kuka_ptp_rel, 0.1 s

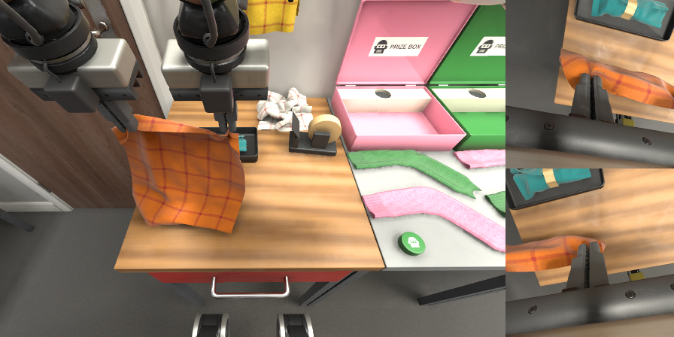R joints 106 9 -89 103 -86 91 93, 381 38 1025, 22 0 -97, 1 -100 0, 3. L joints 93 55 -74 127 -90 100 71, 381 193 1025, 22 0 -97, 0 -100 0, 2. Torso joints 386. Base. Head 0 52. Camera 115 0 1252, 62 0 -79, 0 -100 0

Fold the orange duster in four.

R: PTP_REL {A1 1.15, A2 -0.15, A3 0.84, A4 1.12, A5 0.64, A6 0.78, A7 1.29}
R: GRIP(5.1)
L: PTP_REL {A1 1.11, A2 0.20, A3 1.04, A4 1.09, A5 1.50, A6 0.98, A7 1.10}
L: GRIP(4.7)
